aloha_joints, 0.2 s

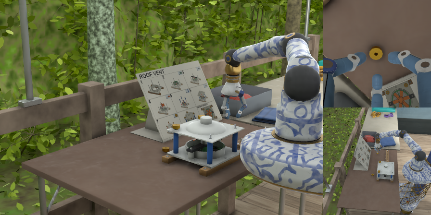R joints -91 -76 -118 67 -64 72 -34, 350 -513 66, 0 1 -100, 100 7 0, 40, tips 0 -28 146, 24 14 147, -24 14 146. Torso joints 580. Base. Camera 44 1471 665, 29 -92 -27, -95 -30 0
[-1.588, -1.324, -2.057, 1.163, -1.125, 1.255, -0.598, 0.28, 0.000, -0.028, 0.146, 0.024, 0.014, 0.147, -0.024, 0.014, 0.146, 0.580, 0.000, 0.000, 0.000]

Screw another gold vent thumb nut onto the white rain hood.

[-1.586, -1.344, -2.062, 1.161, -1.144, 1.230, -0.641, 0.28, 0.000, -0.027, 0.146, 0.024, 0.014, 0.146, -0.024, 0.015, 0.146, 0.580, 0.000, 0.000, 0.000]
